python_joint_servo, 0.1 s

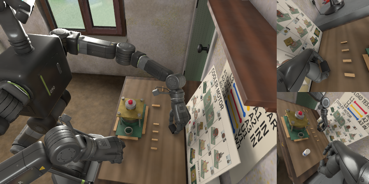R joints 119 81 -108 126 92 -58 11, 395 -274 164, -1 0 -100, 81 58 -1, 9, tips 17 30 106, 18 65 108, 6 43 74, -10 40 66, -21 39 59. L joints 81 5 -81 41 103 -57 -32, 616 -36 30, -13 -6 -99, -48 88 0, 20, tips 15 -22 124, 15 -71 125, 6 -44 71, -10 -40 63, -21 -39 57. Torso joints 290. Base. Camera 546 -530 744, -13 70 -70, 99 15 -3
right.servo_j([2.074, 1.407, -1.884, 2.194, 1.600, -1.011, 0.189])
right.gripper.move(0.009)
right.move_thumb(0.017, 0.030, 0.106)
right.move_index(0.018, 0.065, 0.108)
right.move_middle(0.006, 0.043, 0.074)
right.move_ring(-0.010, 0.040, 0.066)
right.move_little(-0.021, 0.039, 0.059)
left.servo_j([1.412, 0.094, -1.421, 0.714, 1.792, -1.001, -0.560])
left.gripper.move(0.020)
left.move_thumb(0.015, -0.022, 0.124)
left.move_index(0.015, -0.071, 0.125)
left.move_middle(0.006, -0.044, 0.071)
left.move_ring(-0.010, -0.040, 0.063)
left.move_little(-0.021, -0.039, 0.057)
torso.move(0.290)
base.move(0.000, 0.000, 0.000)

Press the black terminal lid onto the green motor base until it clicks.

right.move_ring(-0.010, 0.040, 0.065)
left.servo_j([1.416, 0.096, -1.420, 0.720, 1.791, -1.003, -0.554])
left.gripper.move(0.005)
left.move_thumb(0.019, -0.063, 0.107)
left.move_index(0.021, -0.031, 0.107)
left.move_middle(0.006, -0.044, 0.069)
left.move_ring(-0.010, -0.040, 0.061)
left.move_little(-0.020, -0.040, 0.055)
